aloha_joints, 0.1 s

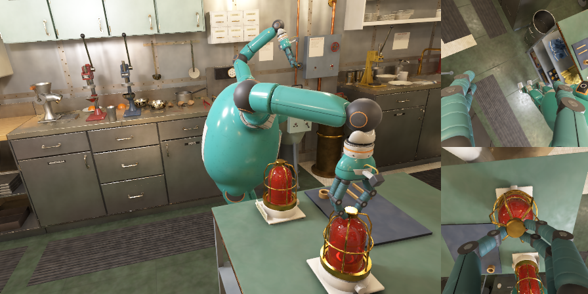R joints 75 130 -86 76 -62 85 -50, 182 -728 207, 0 1 -100, -98 -21 0, 22, tips 0 -19 145, 12 23 146, -12 16 147. L joints 80 121 -30 97 -47 102 -84, 310 423 438, 34 -28 -90, -29 -94 18, 126, tips 0 75 145, 12 -74 147, -12 -74 147. Torso joints 477. Base. Camera -108 -1308 617, -2 93 -37, 100 0 -6
[1.389, 2.105, -0.529, 1.700, -0.820, 1.775, -1.468, 1.00, 0.000, 0.075, 0.145, 0.012, -0.074, 0.147, -0.012, -0.074, 0.147, 1.305, 2.261, -1.492, 1.319, -1.082, 1.484, -0.871, 0.17, 0.000, -0.019, 0.145, 0.012, 0.023, 0.146, -0.012, 0.016, 0.147, 0.477, 0.000, 0.000, 0.000]

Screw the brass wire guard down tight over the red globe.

[1.389, 2.105, -0.530, 1.699, -0.820, 1.775, -1.469, 1.00, 0.000, 0.075, 0.145, 0.012, -0.074, 0.147, -0.012, -0.074, 0.147, 1.252, 2.257, -1.466, 1.311, -1.056, 1.468, -0.401, 0.05, 0.000, -0.004, 0.139, 0.012, 0.011, 0.142, -0.012, 0.003, 0.142, 0.477, 0.000, 0.000, 0.000]
